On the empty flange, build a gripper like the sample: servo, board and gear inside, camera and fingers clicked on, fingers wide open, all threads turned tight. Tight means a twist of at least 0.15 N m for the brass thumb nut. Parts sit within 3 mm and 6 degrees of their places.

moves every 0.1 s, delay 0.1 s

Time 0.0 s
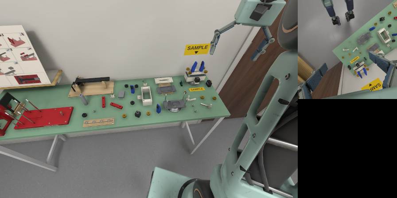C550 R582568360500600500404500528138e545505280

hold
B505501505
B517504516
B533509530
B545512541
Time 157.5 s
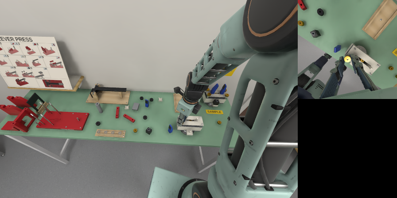C550 R545647334500600500548500587025e540506283

R500499500500441500500
R500500500500441500500
R500501500499441500500
R500500500499442500500
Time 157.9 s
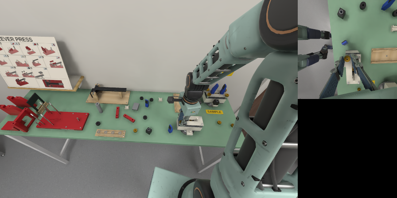C550 R545647334501600500462500593025e544506283

R500500500500440501500
R501500500500441501500
R501500500500441500500
R500500500500441500500
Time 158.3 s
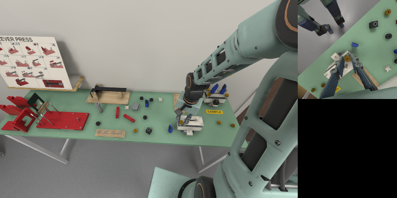C550 R545647334500600500408500539025e548507283

R499500499500440500500
R500500500500442500500
R500501500499442500500e517503501
R500501500499442500500
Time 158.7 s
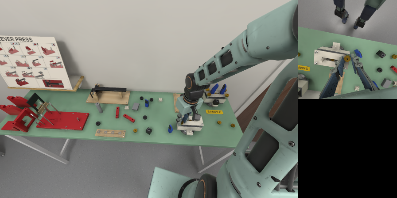C550 R545647334501600500419501442025e555507283

R500500500500442500500
R500500500500441501500
R500500500500441501500
R500500501500440500500
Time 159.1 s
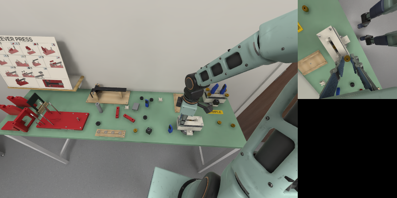C550 R545647334500600500494500400025e562509282

R500500500500441500500
R500500500500441500500
R500500500500441500500
R500500499500441500500
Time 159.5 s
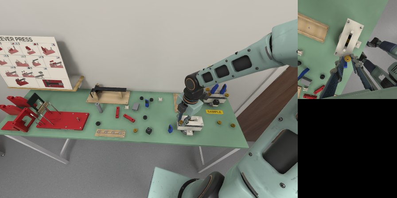C550 R545647334501600500574499433025e570511283

R500500500500441501500
R500501500500441500500
R500501500500441500500
R500500500500445500500
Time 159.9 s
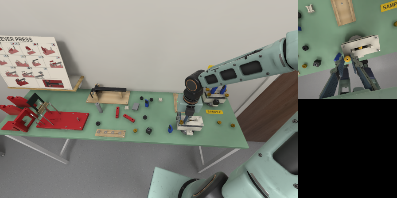C550 R545648334501600500599499516025e581516283

R501500500500466500500
R500500500500488500500
hold
R500500500
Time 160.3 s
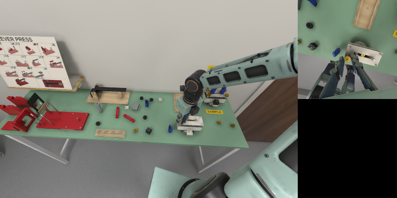C550 R545647334501600500589499546025e585519283

R501500500500501500484
hold
R500500500
hold
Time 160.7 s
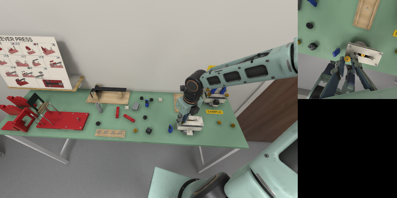C550 R545648334501600500589499545021e585519283

R500500500500504500500
R500500500500525500500
R500500500500547500500
R500500500500557500500
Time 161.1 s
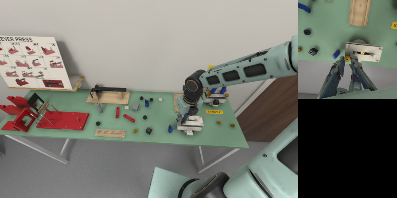C550 R545648334501600500599499510021e581516283

R500500500500559500500
R500500500500559500500
R500500500500559500500
R500500500500560499500
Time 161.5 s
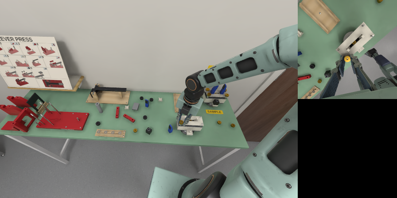C550 R545647334500600500570500428021e570511282

R499500500500559499500
R499500500500559500500e484495501
R499500500500559500500
R499500500500558500500
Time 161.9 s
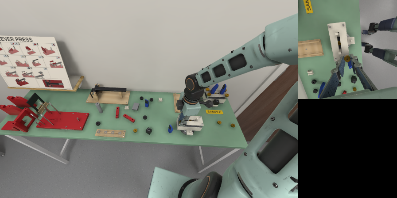C550 R545648334501600500489500401021e562509282

R499500500500560500500
R500500501500559500500
R500500501500559500500
R500500501500559500500
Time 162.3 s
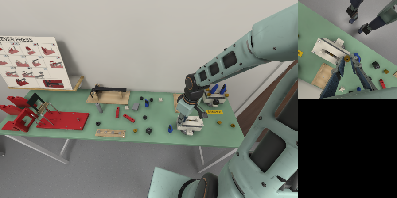C550 R545648334501600500415501447021e555507283

R500500501500559500500
R500500501500559500500
R500500501500560500500
R500500501500558500500
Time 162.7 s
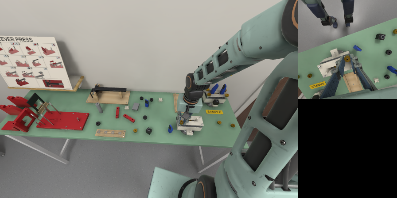C550 R545648334500600500403500524021e550507283

R500500501500558500500
R500500501500559499500
R500500501500559499500
R500500500500559500500
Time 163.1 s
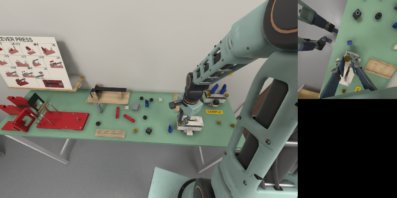C550 R545648334500600500468501595021e544507283

R500500500500559500500
R500500500500560499500e492500500
R500500500500557499500
R500500500500542500500
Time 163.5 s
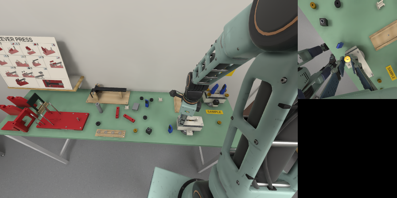C550 R545648334500600500544500590020e541507283

R500500500500528500500
R500500500500521500500
R500500500500496500500
hold
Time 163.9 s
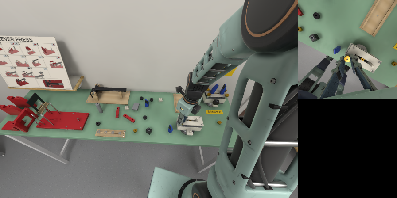C550 R545648334500600500571500571020e539507283

hold
hold
hold
R500500500500505500500
R500500500500510500500
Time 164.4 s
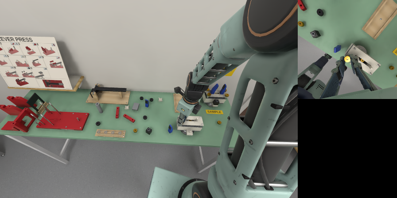C550 R545648334500600500568500573020e539507283

R500500500500512500500
R500500500500512500500
R500500500500508500500
hold
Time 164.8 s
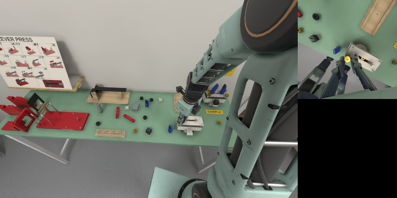C550 R545648334500600500578500563020e538507283

hold
R500500500500501500510
R500500500500501500506
hold
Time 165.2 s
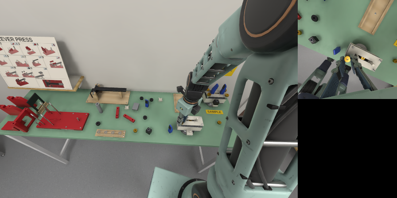C550 R545648334500600500579500561024e538507283

hold
hold
hold
R500490500
R501480500
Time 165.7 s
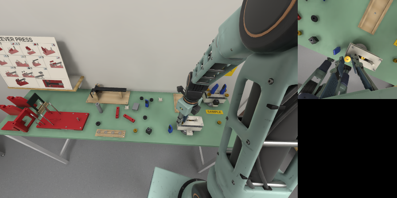C551 R545646334500600500579500561026e538506282

R504473500500495500500
R508473501500488500500
R517483504500477500500
R524494506500465500500
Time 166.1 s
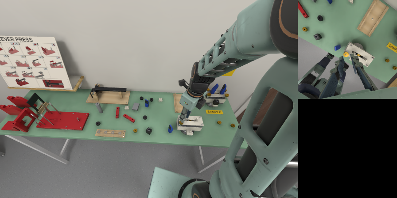C550 R549636335500600500566500575026e540503274

R529502506499457500500
R532503506500452500500
R533503506500451500500
R532503507500451499500
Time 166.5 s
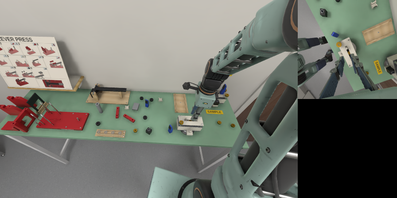C550 R562636337500600500504500600026e546505278

R532503507500450499500
R533503506501451500500
R533503506501452500500
R533503506500450500500
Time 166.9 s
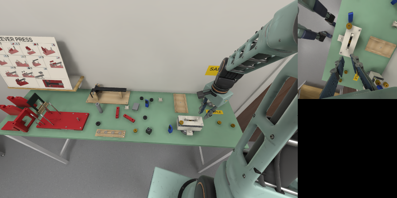C550 R577638340500600500435500576026e554507282

R533503507500450500500
R533503507500452500500
R533503506500451500500
R533503506501450500500
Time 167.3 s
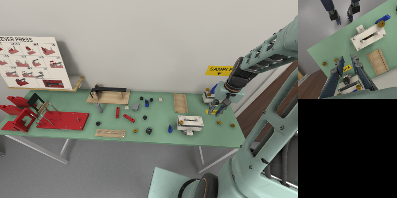C550 R591639343500600499401500511026e564510285

R532504506501451499500
R531505506501452499500
R530510506500455500500
R528518505500460500500
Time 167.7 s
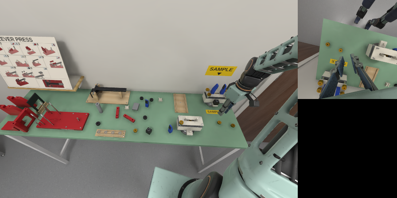C550 R605642346500600499418500442026e576515286

R519528504500471500500
R511535502501482499500
R505533501501491499500
R501525500
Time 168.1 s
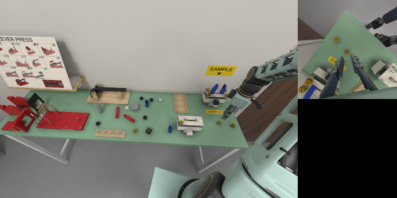C551 R611655347500600499440499420026e585524291

R500513500
hold
R500500500
hold
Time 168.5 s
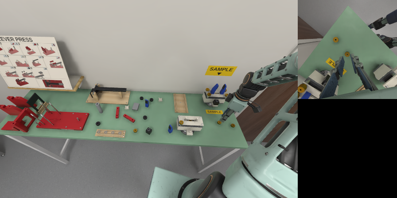C550 R611659347500600500441500420026e586525293

R500501500500500500508
R500507500
R500515500
R500520500
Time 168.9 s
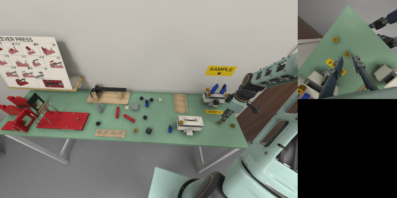C550 R611662347500600500441500420034e587527294

R500522500
R500520500
R500516500
R500509500
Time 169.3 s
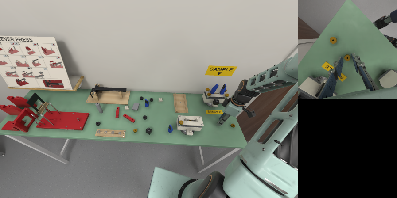C551 R611671347500600499441500420034e589532298

hold
hold
R500500500500500500478
hold
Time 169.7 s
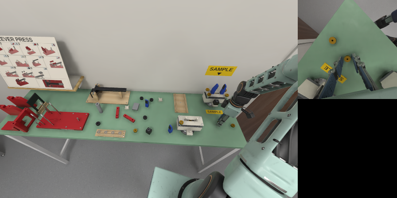C550 R611671347500600500441500420032e590532298

hold
hold
hold
hold
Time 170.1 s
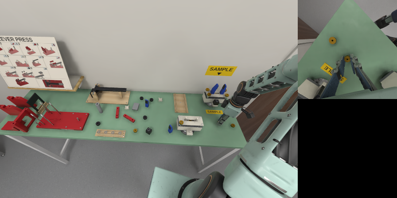C550 R611671347500600500441500420020e590532298

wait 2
R500498500
R500490500
R500479500
R500465500
R499455499
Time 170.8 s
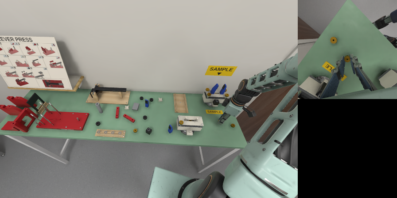C551 R611665347500600500441500420020e587527294

R497451499500495500500
R493454499499488501500
R487464499499477501500
R480476499499465500500
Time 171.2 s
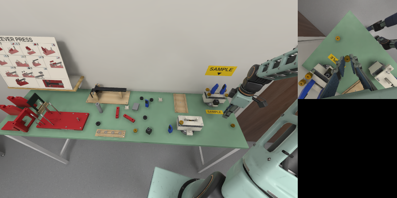C550 R609644347500600500451500413020e581517285

R475489498500456500500
R472496497500452501500
R472500497500451501500
R471501498500450500500
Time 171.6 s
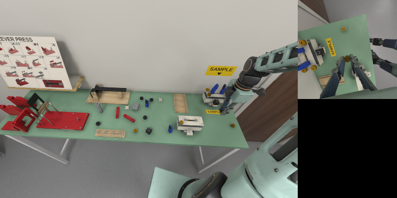C550 R600640346501600500506500400020e580515281

R471500498500451500500
R472500497499452501500
R472500497499451501500
R472500497500452501500
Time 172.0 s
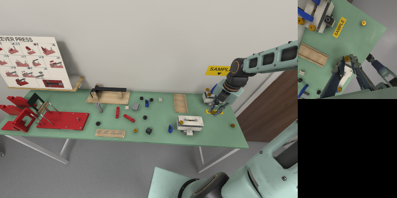C550 R587640345501600499573499432020e580514279

R474500497500456501500
R478501498500462501500e515507496
R486506499500474501500e522512498
R493511499500486500500e521513501
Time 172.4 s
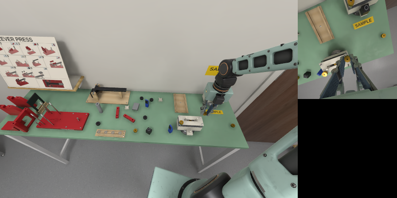C550 R575641343501600499600499497020e586516277

R497508500500495500500
hold
hold
R500500500
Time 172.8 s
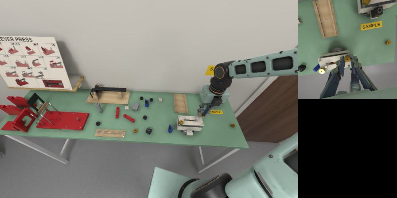C550 R574643343501600499600499504020e589518277

R500501500
R500503500
R500504500500499500500
R500505500
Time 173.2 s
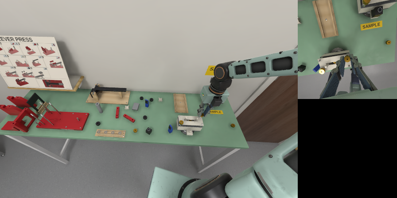C550 R574644343501600499600499504020e589519278

R500506500
R500506500
R500505500
R499505500
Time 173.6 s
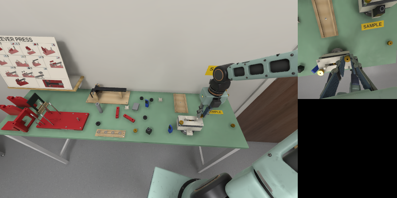C550 R574647343501600499600499505020e590520279

R499504500
R500500500
hold
hold
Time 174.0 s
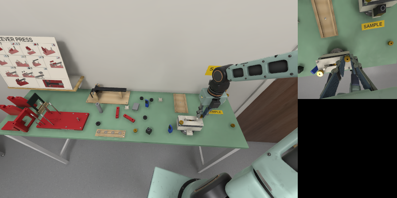C551 R574647343501600499600499505020e590520280

hold
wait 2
R500500500500525500507
R500500500500550500500
R500500500500559500500
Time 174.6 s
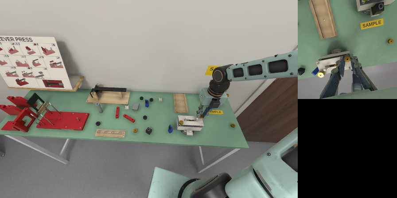C550 R574647343500600499598500479020e586518281

R500500500500558499500
R500500500500559499500
R500500500500559499500
R500500500500559499500
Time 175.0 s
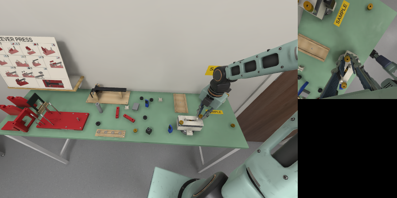C550 R574647343500600500545500411020e577514283

R500500500500559499500
R500500500500560499500
R500500500500558500500
R500500500500559500500
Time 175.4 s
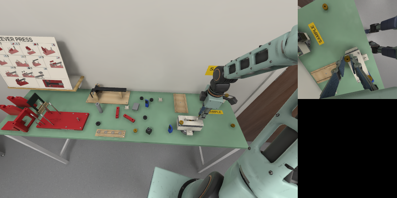C550 R574647343501600500458500409020e569512285

R500500500500559500500
R500500500500558500500
R500500500500559500500
R500500500500559499500
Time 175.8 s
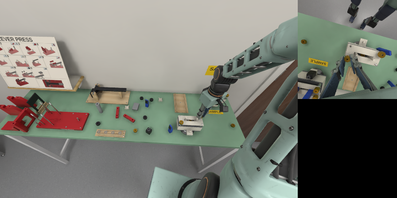C550 R574647343500600500403500475020e562511287

R500500500500559500500
R500500500500559500500
R500500500500559500500
R500500500500558500500
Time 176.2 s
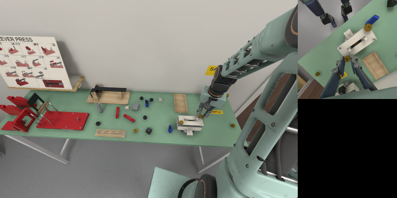C550 R574647343500600500414500552020e557511289

R500500500500560499500
R500500500500560499500
R500500500500560500500e489501504
R500500500500559500500
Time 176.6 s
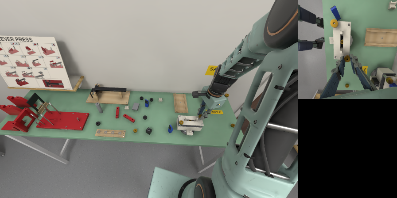C550 R574647343500600500498500600020e550511291

R500500500500559500500
R500500500500559499500
R500500500500559499500
R500500500500559500500
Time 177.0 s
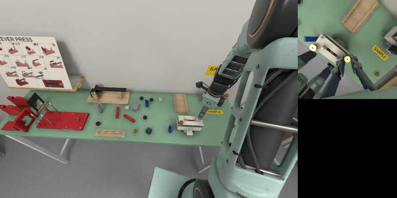C551 R574647343500600500577500564020e543512293

R500500500500559500500
R500500500500559499500
R500500500500555499500
R500500500500533499500
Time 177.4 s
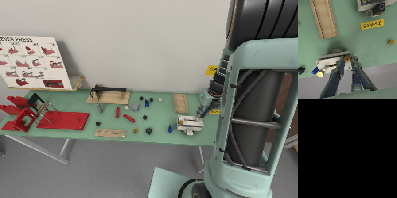C551 R574647343500600500598500481020e536514296

R500500500500512500500
R500500500500502500500
hold
hold
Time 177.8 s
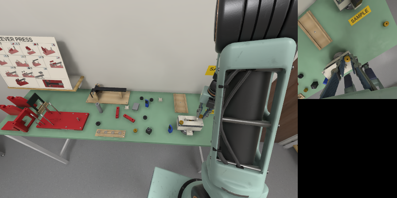C550 R574647343500600500592500461020e535514296

R500500500500500500510
R500500500500500500505
hold
hold
R500500500500496500500
